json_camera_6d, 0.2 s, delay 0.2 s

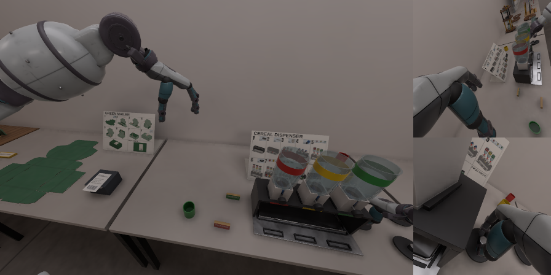R 699 360 629, 0 83 55, 25 -53 81, 21, tips 21 37 153, 30 78 155, 6 79 154. L -97 -89 495, -1 83 56, -82 31 -47, 110, tips 21 7 153, 30 -123 155, 6 -123 155. Base. Camera 686, 0 -83 -56
{"right": {"position": [0.699, 0.360, 0.629], "rotation": [-0.967, -0.141, 0.211, 0.254, -0.534, 0.807], "gripper": 0.021, "thumb": [0.021, 0.037, 0.153], "index": [0.030, 0.078, 0.155], "middle": [0.006, 0.079, 0.154]}, "left": {"position": [-0.097, -0.089, 0.495], "rotation": [0.566, 0.469, -0.678, -0.824, 0.312, -0.472], "gripper": 0.110, "thumb": [0.021, 0.007, 0.153], "index": [0.030, -0.123, 0.155], "middle": [0.006, -0.123, 0.155]}, "base": [0.000, 0.000, 0.000]}

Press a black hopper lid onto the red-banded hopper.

{"right": {"position": [0.699, 0.360, 0.629], "rotation": [-0.967, -0.141, 0.211, 0.254, -0.534, 0.807], "gripper": 0.003, "thumb": [0.021, 0.041, 0.152], "index": [0.030, 0.074, 0.154], "middle": [0.006, 0.077, 0.153]}, "left": {"position": [-0.097, -0.089, 0.495], "rotation": [0.566, 0.469, -0.678, -0.824, 0.312, -0.472], "gripper": 0.110, "thumb": [0.021, 0.008, 0.153], "index": [0.030, -0.122, 0.155], "middle": [0.006, -0.122, 0.154]}, "base": [0.000, 0.000, 0.000]}
